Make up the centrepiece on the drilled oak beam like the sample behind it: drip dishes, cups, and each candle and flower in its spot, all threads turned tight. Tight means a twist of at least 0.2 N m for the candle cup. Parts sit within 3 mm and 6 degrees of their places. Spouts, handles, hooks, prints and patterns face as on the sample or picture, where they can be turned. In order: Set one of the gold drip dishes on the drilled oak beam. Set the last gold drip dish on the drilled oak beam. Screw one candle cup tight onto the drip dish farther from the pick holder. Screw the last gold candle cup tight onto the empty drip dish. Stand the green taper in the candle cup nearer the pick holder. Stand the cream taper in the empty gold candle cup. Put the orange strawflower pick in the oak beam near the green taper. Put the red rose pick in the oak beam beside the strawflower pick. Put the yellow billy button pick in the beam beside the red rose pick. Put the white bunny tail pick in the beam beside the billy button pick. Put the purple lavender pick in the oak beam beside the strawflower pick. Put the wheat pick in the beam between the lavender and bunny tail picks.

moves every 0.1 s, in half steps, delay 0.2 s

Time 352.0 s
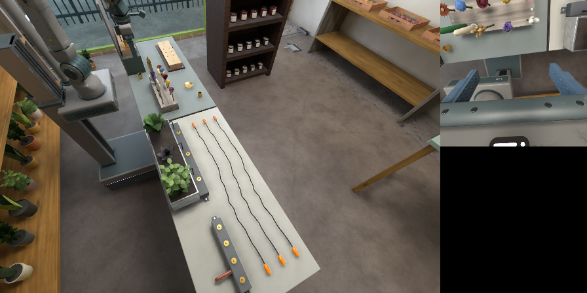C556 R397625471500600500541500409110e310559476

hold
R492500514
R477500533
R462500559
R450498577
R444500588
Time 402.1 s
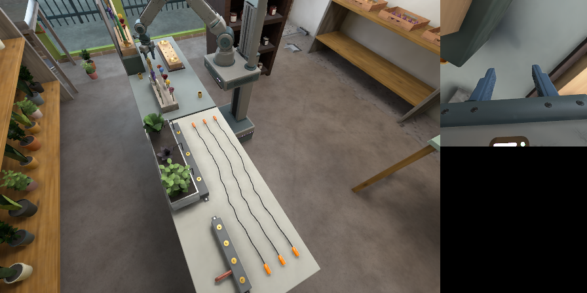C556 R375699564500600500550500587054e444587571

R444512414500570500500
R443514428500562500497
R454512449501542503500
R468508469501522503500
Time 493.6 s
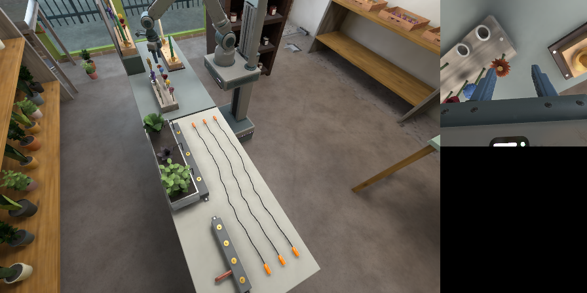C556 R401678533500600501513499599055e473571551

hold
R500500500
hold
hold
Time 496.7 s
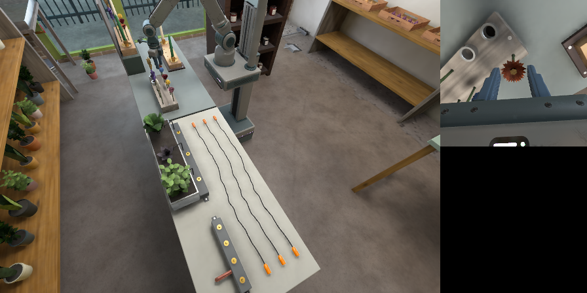C556 R402682532500600500516500599042e471572549

R501434503
R500450516
R500466535
R500482568
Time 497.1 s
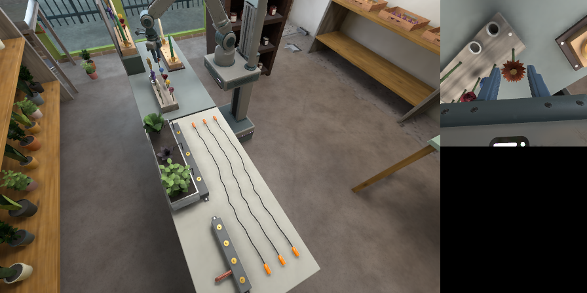C556 R402670534500600500516500599042e476569553

R503490595
R503494610
R501496613
R499498612
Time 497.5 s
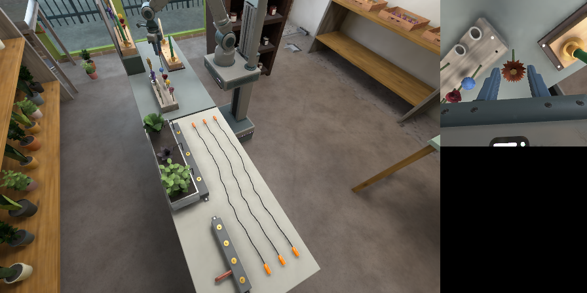C556 R402668550500600500516500599042e479566559

R499498612
R504500613
R508502613501500498500
R514504612
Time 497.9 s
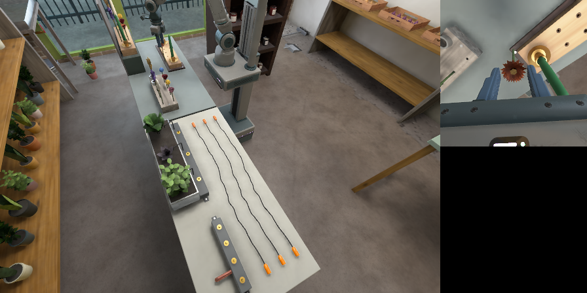C556 R403667573500600500516500599042e479565566

R518504609
R524504603
R526502591
R523502566
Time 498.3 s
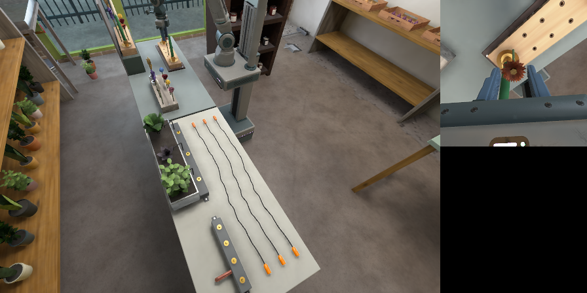C556 R407668598500600500516500599042e479565572

R516502543
R509500520
R503500507
hold
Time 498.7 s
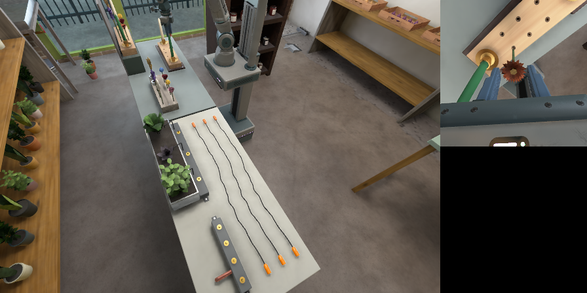C556 R410668606500600500516500599042e479565574

hold
R499510497
R500522493
R501528494
R501528498
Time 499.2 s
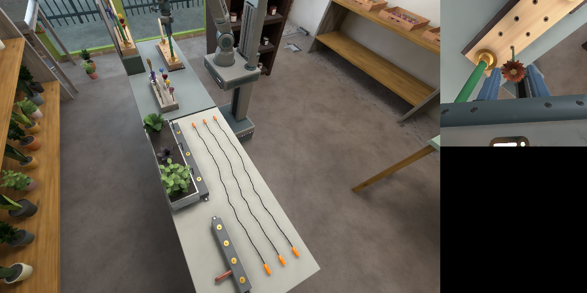C556 R410671605500600500516500599042e478565574

R500528500
R500530500
R500530500
R502530501
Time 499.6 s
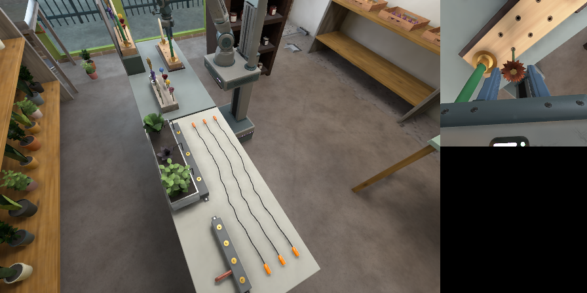C556 R410677605500600500516500599042e475567574

R500530500
R501528498
R501518498
hold
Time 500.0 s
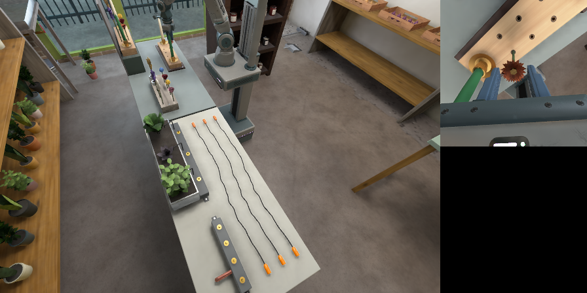C556 R410682605500600500516500599042e471568574

R500504500500500500509
hold
hold
hold
